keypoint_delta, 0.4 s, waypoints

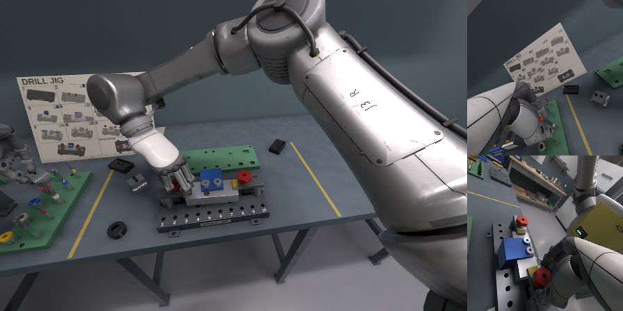R -143 349 292, -1 100 -2, 78 0 -62, 47, tips 13 19 134, 26 82 135, 6 82 135, -11 44 71. L -436 273 259, 0 100 0, 38 0 -93, 6, tips 16 -34 134, 17 -67 135, 7 -47 80, -11 -43 71. Base. Head -9 41. Camera 465, 0 66 75, 100 0 0

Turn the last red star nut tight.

R499500499490500441522500563t500500500i500500500r500500500 L500500500499500505502500496t500500499i500500500m500500500r500500500 B500500500 E501500
